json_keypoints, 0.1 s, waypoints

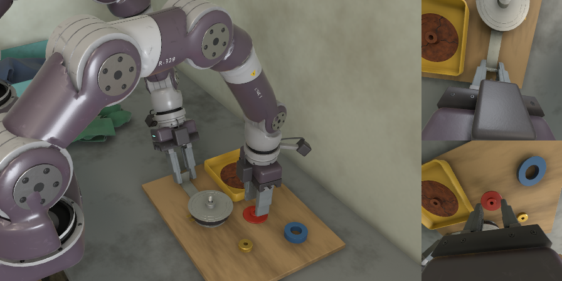R 509 -92 51, 0 1 -100, -13 -99 -1, 40. L 426 76 35, -2 -47 -88, -100 2 1, 26. Base. Camera 17 -720 786, 42 69 -59, 86 -51 1
{"right": {"points": [509.5, -93.1, 170.8, 513.0, -62.5, 51.0, 505.0, -122.2, 50.6]}, "left": {"points": [428.0, 132.6, 141.1, 403.3, 76.9, 35.2, 448.9, 75.9, 34.9]}, "base": [0.0, 0.0, 0.000]}

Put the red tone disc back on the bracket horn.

{"right": {"points": [508.9, -93.1, 168.3, 512.9, -62.5, 48.5, 504.9, -122.3, 48.2]}, "left": {"points": [427.2, 132.7, 141.1, 415.7, 76.7, 35.1, 436.0, 76.5, 34.9]}, "base": [0.0, -0.3, 0.000]}
